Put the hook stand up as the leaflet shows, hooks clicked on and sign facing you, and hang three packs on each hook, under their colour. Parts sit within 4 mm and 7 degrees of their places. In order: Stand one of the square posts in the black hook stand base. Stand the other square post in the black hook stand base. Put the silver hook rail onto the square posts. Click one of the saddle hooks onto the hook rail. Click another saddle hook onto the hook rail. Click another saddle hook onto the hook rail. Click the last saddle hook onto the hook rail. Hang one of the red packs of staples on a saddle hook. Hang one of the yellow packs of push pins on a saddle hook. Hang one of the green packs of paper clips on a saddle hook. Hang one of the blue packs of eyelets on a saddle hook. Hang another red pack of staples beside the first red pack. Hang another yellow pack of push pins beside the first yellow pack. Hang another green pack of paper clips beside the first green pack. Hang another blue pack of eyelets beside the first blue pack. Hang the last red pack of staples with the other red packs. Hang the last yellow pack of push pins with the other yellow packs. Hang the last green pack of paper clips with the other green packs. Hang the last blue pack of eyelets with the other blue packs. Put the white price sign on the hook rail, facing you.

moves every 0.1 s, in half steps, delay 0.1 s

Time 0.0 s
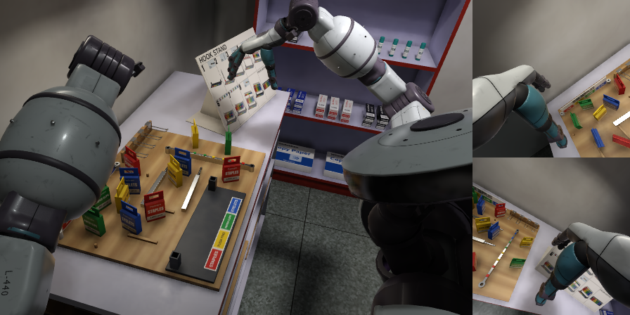C536 R524621517500600501407499538119t521486652i530630654m506630655e645628501 L426620409500600500593500463119t522514652i530370654m506370654e446603289

hold
B499499500
B498495501
B495490503
B492485504
B490480505
B488476506
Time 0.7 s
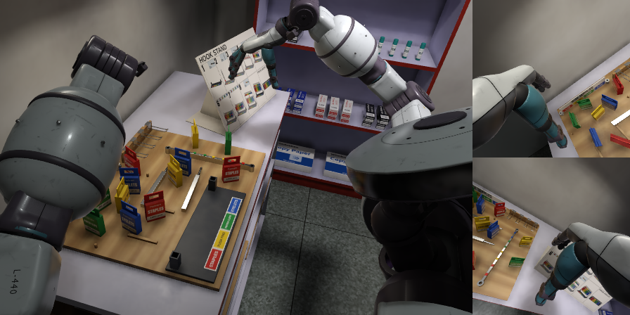C536 R525621519500600501407500537119t521486652i530630654m506630655e646628503 L427620410500600500593500464119t522514652i530370654m506370654e450603291

B486472508
B483468509
B482465510
B481463510
B480461510
